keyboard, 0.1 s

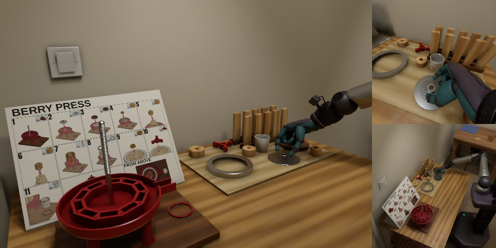R 331 361 850, -44 86 -24, -48 0 88, 27, tips 15 18 124, 15 76 125, 6 44 75, -10 40 66, -22 39 60. Base. Camera 402, -1 29 96, 100 3 0

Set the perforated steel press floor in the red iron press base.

> f3
